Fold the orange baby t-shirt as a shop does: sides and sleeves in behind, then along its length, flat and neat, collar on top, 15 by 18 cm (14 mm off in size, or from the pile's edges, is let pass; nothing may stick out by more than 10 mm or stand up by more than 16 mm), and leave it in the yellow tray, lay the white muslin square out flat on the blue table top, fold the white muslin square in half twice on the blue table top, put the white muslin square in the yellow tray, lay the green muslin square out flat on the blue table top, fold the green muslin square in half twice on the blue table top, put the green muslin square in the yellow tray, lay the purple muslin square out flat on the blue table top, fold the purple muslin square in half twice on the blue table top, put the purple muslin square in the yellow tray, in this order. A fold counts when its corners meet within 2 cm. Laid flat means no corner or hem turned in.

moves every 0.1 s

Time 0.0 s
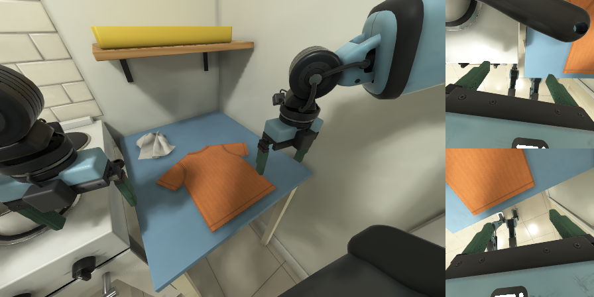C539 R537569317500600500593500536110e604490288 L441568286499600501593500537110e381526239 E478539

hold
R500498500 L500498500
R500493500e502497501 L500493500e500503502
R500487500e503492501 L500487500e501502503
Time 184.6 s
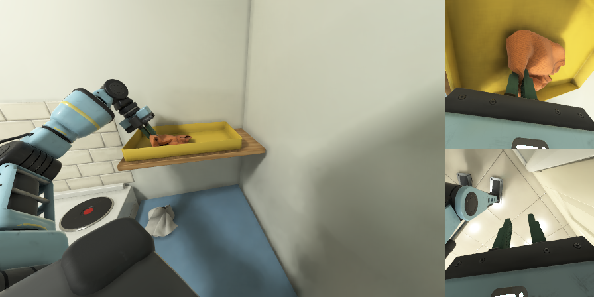C526 R565732197500600500596500472032e575620146 L432559393547587512585451521006e388545320 E536526

L493503498
L495502499499500501500
hold
hold
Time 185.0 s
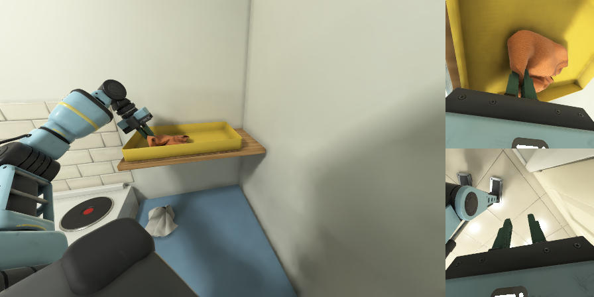C526 R565732197500600500596500472032e575620146 L430560392546588511586453521006e387546320 E536526

hold
L500501500
L499501500500500500503
L499502500
L499502500500500500506
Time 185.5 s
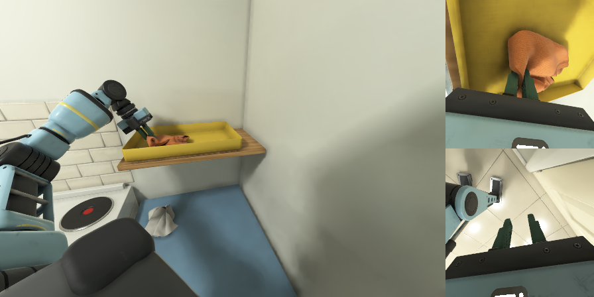C526 R565732197500600500596500472032e576620146 L430560392546588511585453522009e387546320 E536526

hold
L499500500500500500505
L499500499
L498501499500500500503
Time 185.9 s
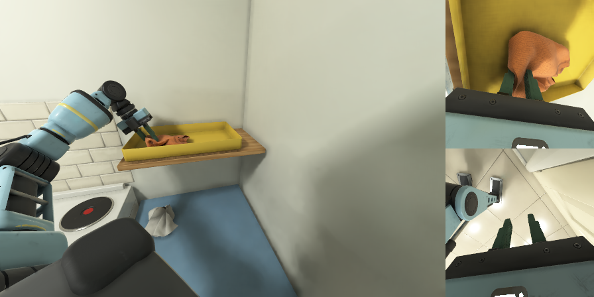C526 R565732197500600500596500472032e575620146 L429560392546588511585453522020e387546319 E536526

L498500499
L497500500
L497499500
L496497499
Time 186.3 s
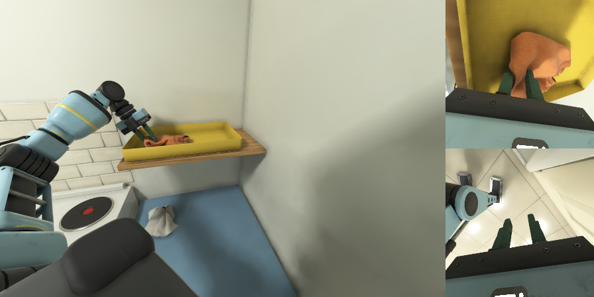C526 R565732197500600500596500472032e576620146 L428561392546588511585453521023e387547319 E536526

L495494498
L494491498500500500503
L494489499
L494487499
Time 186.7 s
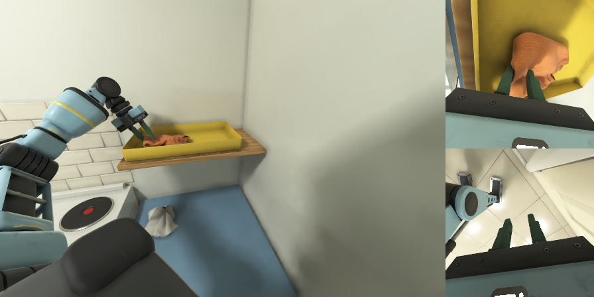C526 R565732197500600500596500472032e576620146 L426558391546588511585453521026e387546319 E536526

L493485498
L493485498500500501503
L493486499501498501500
L494486499501497502503
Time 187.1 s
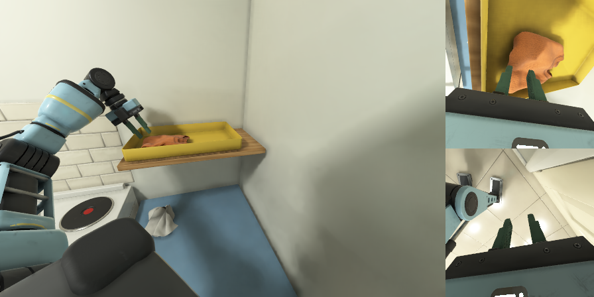C526 R565732197500600500596500472032e576620146 L423552391545588511586453522029e388544320 E536526

L494485499501493503500
L494485500501490505504
L494485501502486506500
L494486502502484506504
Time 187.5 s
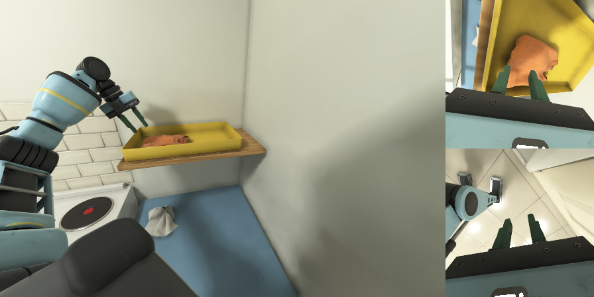C526 R565732197500600500596500472032e576620146 L420544391537591520584458533036e388542320 E536526

L495488501502483506500
L496490501501483505504
L498492501500484503500
L501493501500484502503e501494500
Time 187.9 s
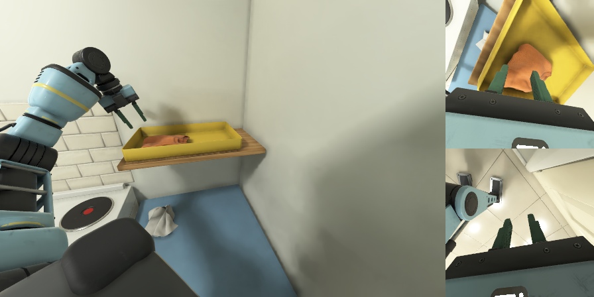C526 R565732197500600500596500472032e576620146 L418540391525592529576463553044e389540320 E536526

L503494500499484502500e501494500
L505494499499484502503e502493502
L507497500498483502500e504495504
L508494499498483501503e505494504
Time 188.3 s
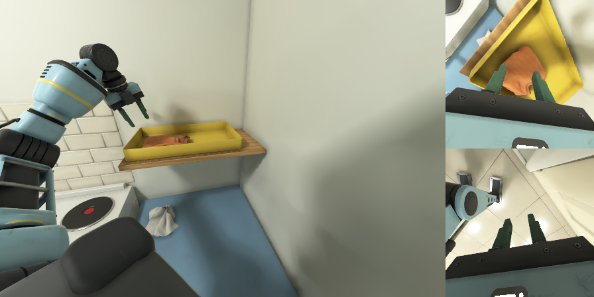C526 R565733197500600500596500472032e576620147 L421538391515594532562466571050e390538321 E536526

L510494498498483500500e505492504
L511495497498483500504e505492503
L512496497498483500500e506491504
L513497498497483500500e508491504
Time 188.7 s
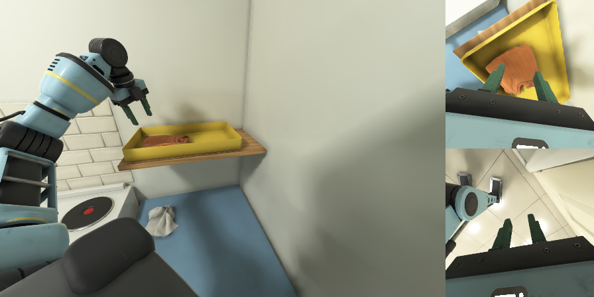C526 R565733197500600500596500472032e576620146 L424536390507594532544468584057e393534323 E536526

L514497498497483499500e508491505
L515498497497484499505e509491505
L515498497498484499500e509491505
L515498497498485499500e508490504
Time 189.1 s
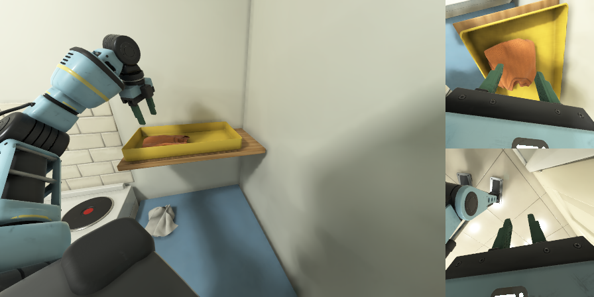C526 R565732197500600500596500472032e575620146 L431534389500596529518472594062e397530324 E536526

L516499498498485498500e507488503
L515499498497486498504e509489503
L514499498497487498500e508489503
L514500497498487499500e509492503
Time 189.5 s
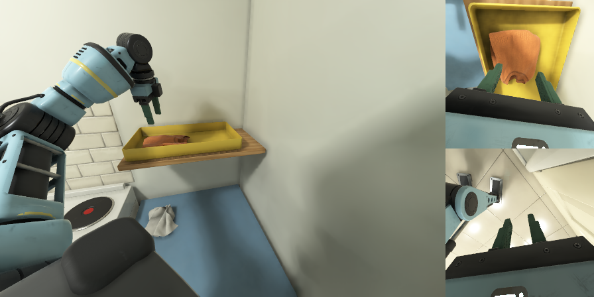C526 R565733197500600500596500472032e576620146 L438534388497597524498476597066e401526326 E536526

L513499497499488499500e508493503
L513500498498489498503e508493503
L511499499498490498500e507492502
L510500499498492499500
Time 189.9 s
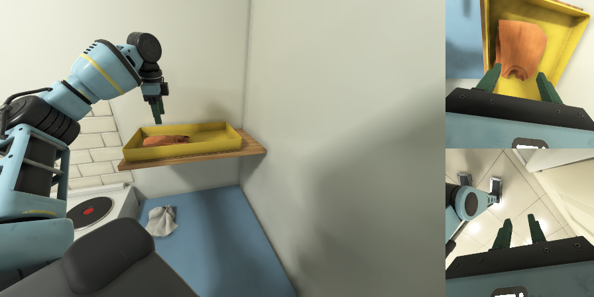C526 R565732197500600500596500472032e576620146 L442534387495598522482478596069e404523327 E536526

L506501499499495499500
hold
hold
hold
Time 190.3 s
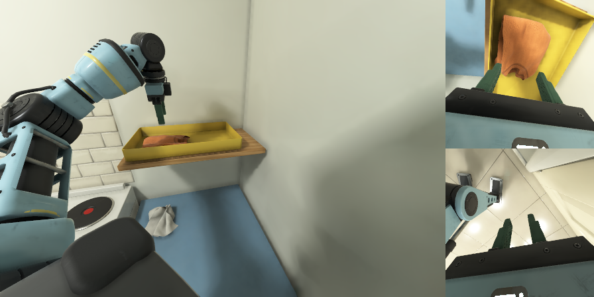C526 R565733197500600500596500472032e576620146 L444534387495598520476479595069e405522327 E536526

L502502502499500500500
L503505504498500500500
L504507506498500500500
L504508506497500499500
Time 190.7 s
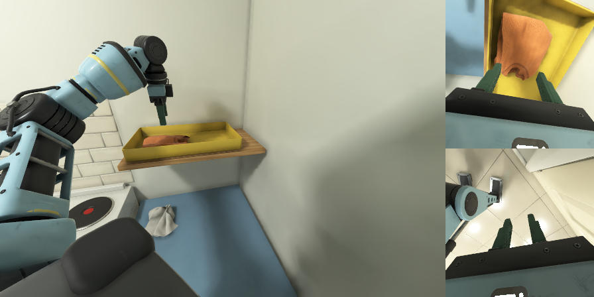C526 R565733197500600500596500472032e576620146 L446536388495598518476481595069e406522328 E536526

L504510506497500499500
L504511507497500499500
L504512508496500499500
L505514508496500499500
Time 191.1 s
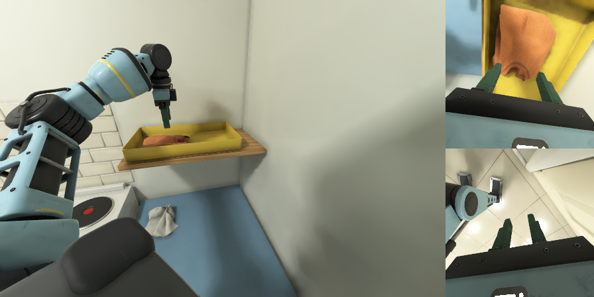C526 R565733197500600500596500472032e576620146 L447539391497599514476486596069e409523330 E536526

L505515507496500499500
L504515506496500499500
L503516506496500499500
L503516506497500499500
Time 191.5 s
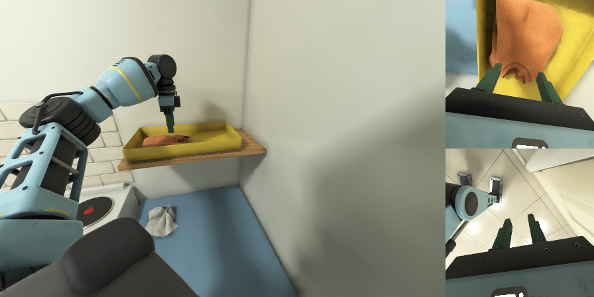C526 R565733197500600500596500472032e576620146 L449547394498600506475493597069e412524332 E536526

L503517505497500499500
L503517504496500499500
L502517504497500499500
L502516503498500499500e500502501
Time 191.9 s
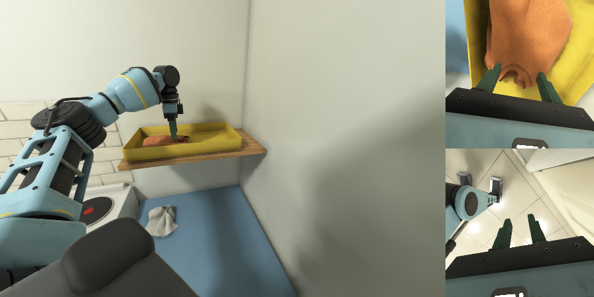C526 R565733197500600500596500472032e576620146 L450554396500600501475499597069e413527334 E536526

L500515501
L500514500499500500500
L500513500
L500512500500500500497
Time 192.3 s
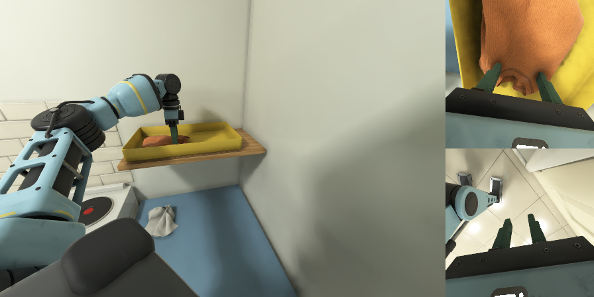C526 R565732197500600500596500472032e576620146 L451560396500600500475500597069e412528334 E536526

L500510500500500500508
L500507500
L500504500
hold
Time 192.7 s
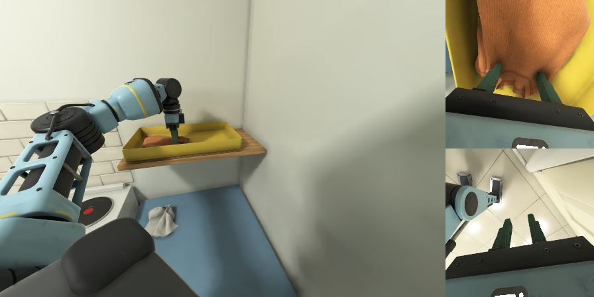C526 R565732197500600500596500472032e576620146 L451563396500600500476500597067e411529334 E536526

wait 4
L500502500
hold
hold
L499503501
hold
L499503501500500500503
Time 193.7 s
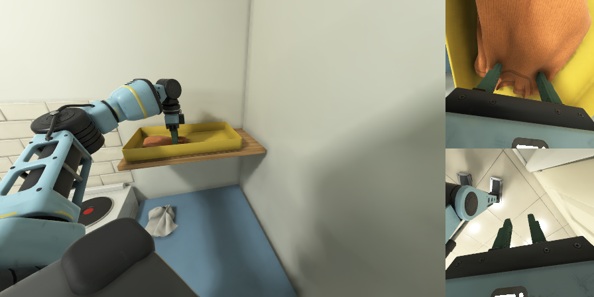C526 R565732197500600500596500472032e575620146 L450563396500600500476500597067e411530334 E536526

hold
L499503501500500500505
L499503502
L499503502500500500504
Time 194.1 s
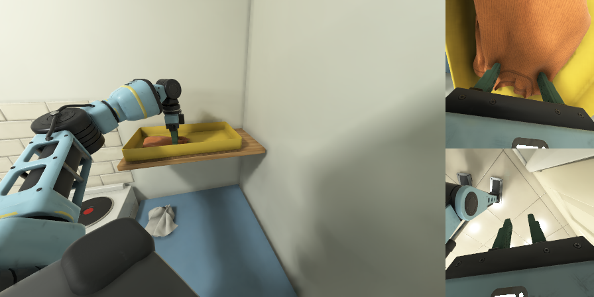C526 R565732197500600500596500472032e575620146 L450563397500600500476500597073e411530334 E536526

L499503502
L499503502500500500505
L499503503
L499503503500500500506
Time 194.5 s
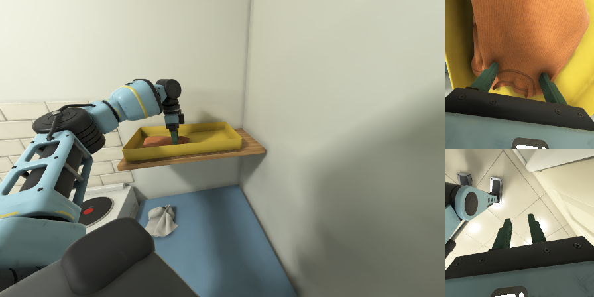C526 R565732197500600500596500472032e575620146 L450563398500600500476500597085e412530334 E536526

L499503504
L499503504500500500507
L499503504
L499503503
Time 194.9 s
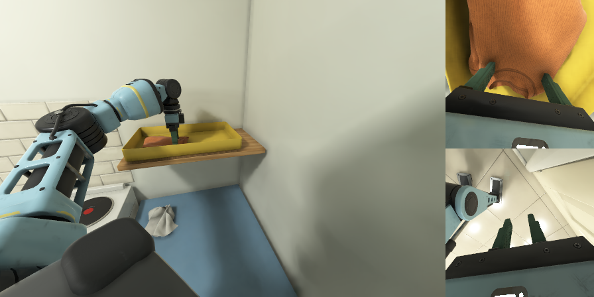C526 R565732197500600500596500472032e575620146 L450563399500600500476500597092e413530335 E536526

L499503503
hold
hold
hold
L499498502
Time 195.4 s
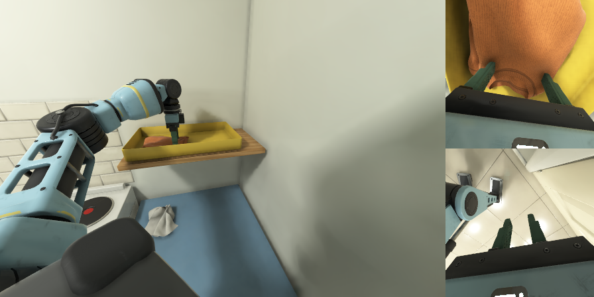C526 R565732197500600500596500472032e575620146 L450563399500600500476500597092e413529335 E536526

L499493502
L499488501
L500484499
L501480499
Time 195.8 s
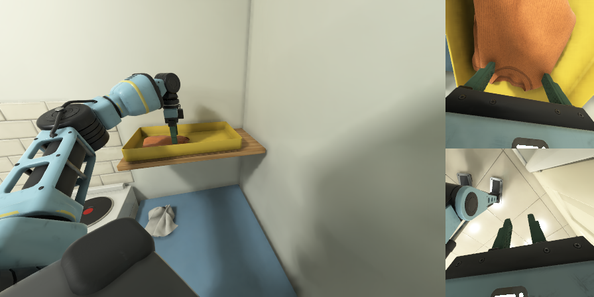C526 R565732197500600500596500472032e576620146 L450559399500600500476500597092e414528335 E536526

L501479499
L499478498501500501500
L498477497502500501500
L497477495503500501500e499489495
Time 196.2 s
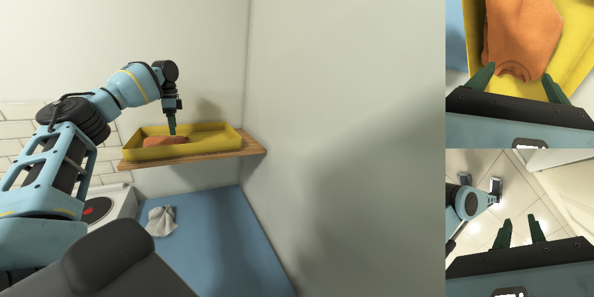C526 R565732197500600500596500472032e576620146 L449548398500600502476498597092e417524334 E536526

L496479494503500501500e497489494
L496481495503500501500
L496485496503500501500
L496486496503500501500
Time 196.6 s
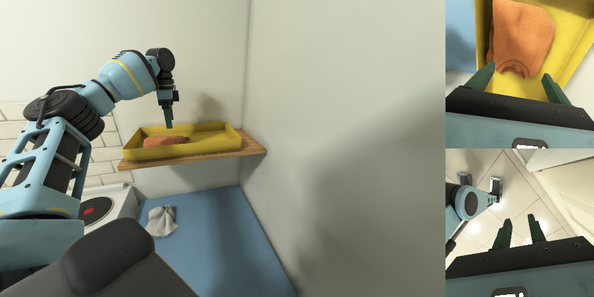C526 R565732197500600500596500472032e575620146 L447540396498600507476493597092e415520332 E536526

L496489496502500501500
hold
L500499499
hold
hold
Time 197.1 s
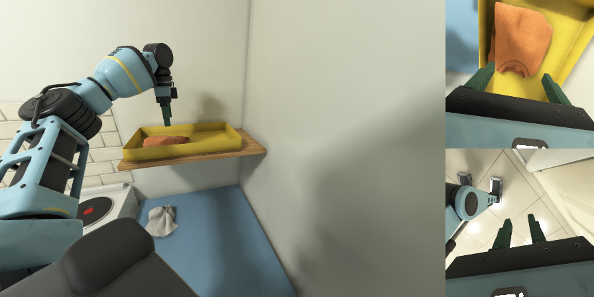C526 R565732197500600500596500472032e576620146 L447538395498600508476492597092e414520331 E536526

L505500503502500500500
L512500505503500501500
L517501507504500502500
L520502508505501502500
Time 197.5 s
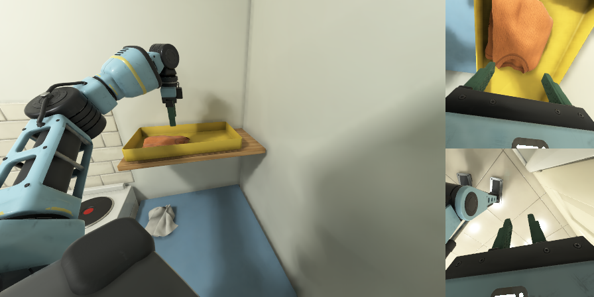C526 R565732197500600500596500472032e576620146 L452538397496599513476486596092e417519332 E536526

L521504509505501502500
L523505510505501503500
L524507511506501504500
L525509511505501504500
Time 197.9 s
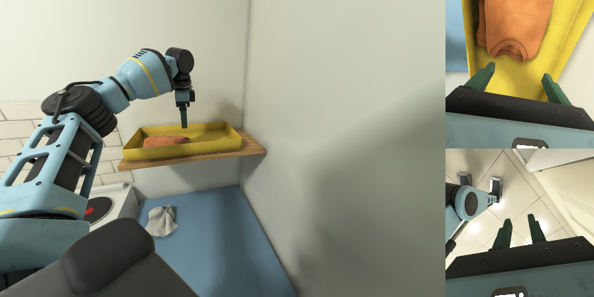C526 R565732197500600500596500472032e576620146 L462541401491597521478478595092e423518334 E536526

L524509511504501505500e520496504
L524510511504501505500e521496504
L522512509504501505500e518499504
L520514508503501505500
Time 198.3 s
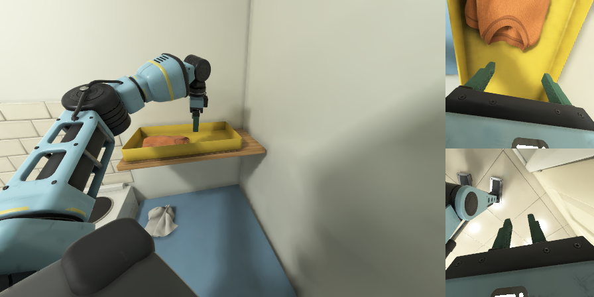C526 R565732197500600500596500472032e575620146 L472545405484595526481471594092e431517336 E536526

L518517508502501506500
L516518508501501506500
L514518507501501505500
L511517505501501505500
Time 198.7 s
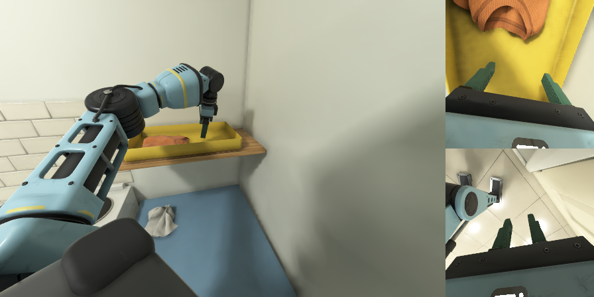C526 R565732196500600500596500472032e575620146 L478553408477593528485468594092e439519338 E536526

L509515504501501505500
L507512503500501504500
L504507501
hold
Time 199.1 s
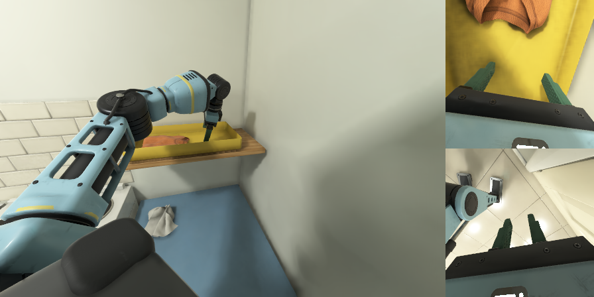C526 R565732196500600500596500472032e575620146 L481557409473592528488467594092e443521339 E536526

hold
L496495499499502499497
L493491497498505499496
L491489495498507498500
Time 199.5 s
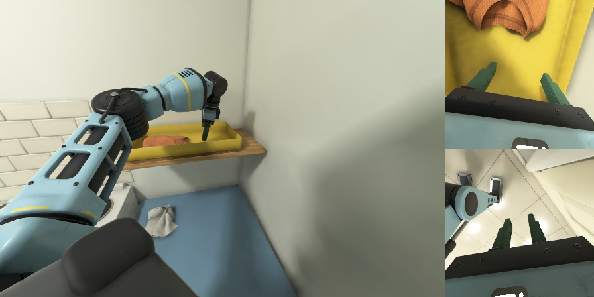C526 R565732196500600500596500472032e575620146 L479555409474593528491469594088e441520339 E536526

L490488494498507498497
L488486494497508498500
L487485493496510498500
L486486493496510498500e483495494
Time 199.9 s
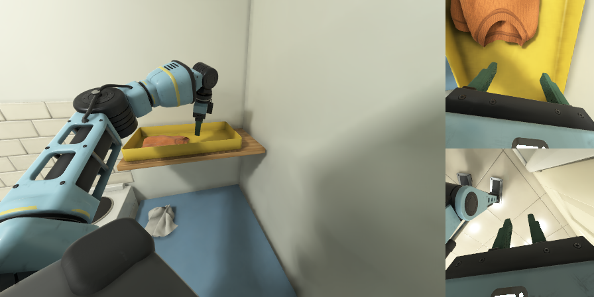C526 R565732196500600500596500472032e575620146 L474549406481594527502473596085e434519338 E536526

L486486493497511498495e484493494
L485487494497512499500e483498494
L484489494497513499500e483499495
L484493495497513499500e482502495
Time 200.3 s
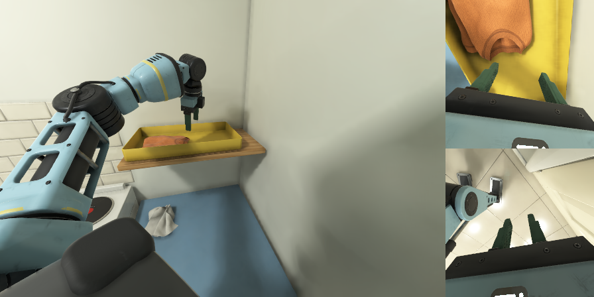C526 R565732197500600500596500472032e576620146 L468544404488596526519477595080e427518335 E536526

L484495496498514500495
L483496496498515500500
L483496496498515501500
L483496496499515502500
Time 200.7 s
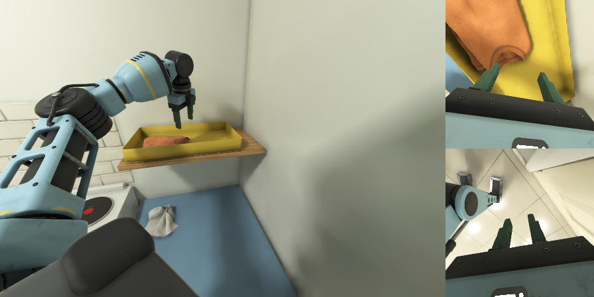C526 R565732197500600500596500472032e576620146 L460542402493597525542480589075e420519334 E536526

L484496497499516502496
L483496497499517502500
L483497497499517503500
L483497498499518504500
